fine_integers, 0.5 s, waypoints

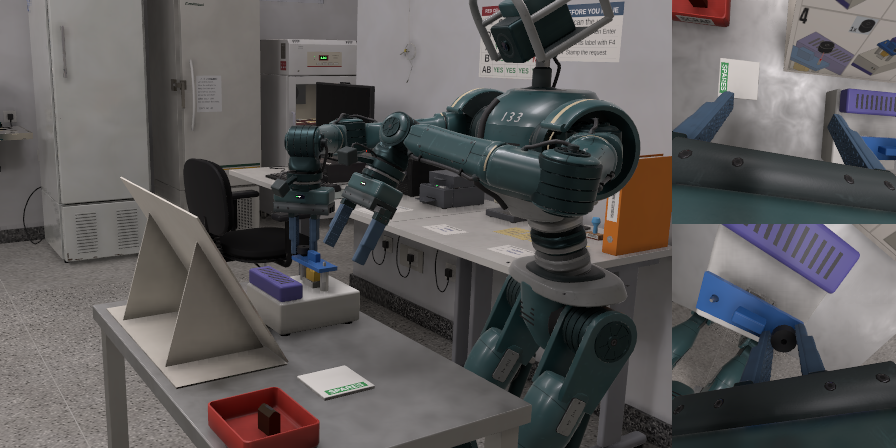R 512 -18 130, 0 0 -100, 85 -52 0, 27. L 495 225 192, 47 7 -88, 15 -99 1, 110. Base. Camera 820 1393 503, -25 -94 -22, -97 25 1
51183,-1751,13048,27367,15398,-53,2659,49544,22483,19198,-30070,-2298,-7668,10961,0,0,0

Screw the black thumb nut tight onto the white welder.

51216,-1763,13095,18014,25703,26,4159,49538,22484,19188,-30069,-2296,-7667,10961,4,1,1
